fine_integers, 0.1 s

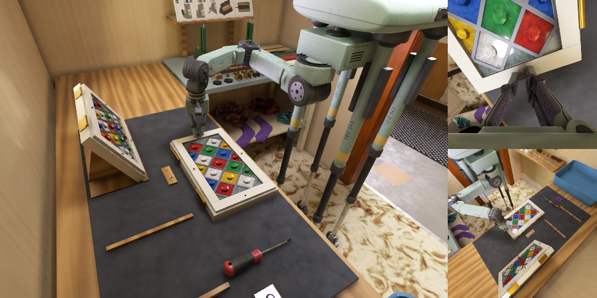R 579 -185 67, 0 1 -100, 94 -35 0, 15. Base. Camera 887 592 622, -38 -69 -61, -89 46 3
57852,-18464,6717,-25751,-17883,-77,1454,0,0,0

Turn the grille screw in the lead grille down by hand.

58165,-18457,6735,-20400,-23800,-37,1458,-9,-8,0
